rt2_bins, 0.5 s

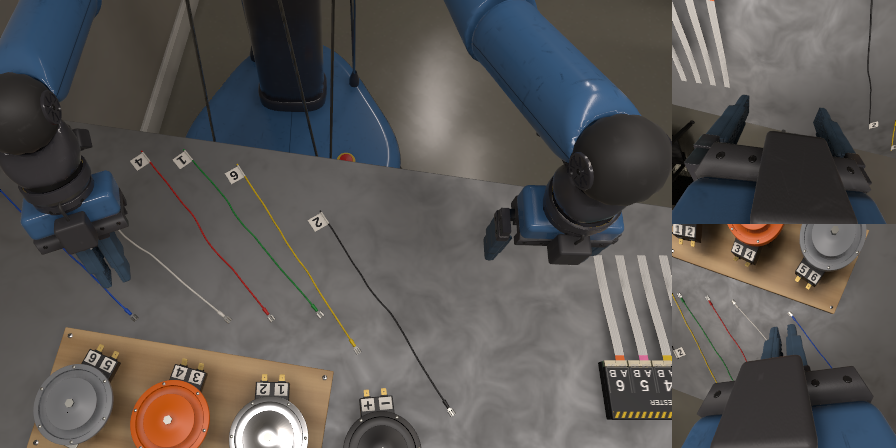R 579 -131 92, 41 17 -90, 37 -93 0, 12. L 542 367 114, 0 0 -100, 0 -100 0, 94. Camera 773 140 775, -36 -1 -93, -3 100 0

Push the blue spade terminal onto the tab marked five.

0 146 122 111 144 89 162 223 128 128 128 128 128 128 0
